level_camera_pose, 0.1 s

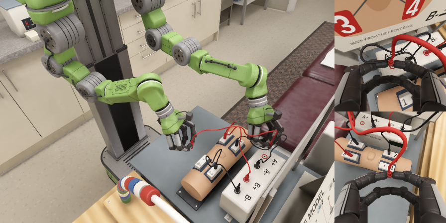R 27 647 477, 45 85 -28, -45 -6 -89, 6, tips 18 -12 130, 18 11 130, -18 6 129, -18 -5 129. L 307 669 483, 23 82 -53, -92 0 -40, 6, tips 18 12 130, 18 -11 130, -18 -6 129, -18 5 130. Base. Camera 1566, -5 70 71, 100 7 0
R507662369545585472455494411006t500500500i500500500m500500500r500500500 L577667371523582447408500460006t500500500i500500500m500500500r500500500 B500500500

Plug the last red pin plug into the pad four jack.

R510661370548583472451500413000t500509495i500485491m500488493r500513492 L575670369523582447408500461000t500490495i500515491m500513492r500487492
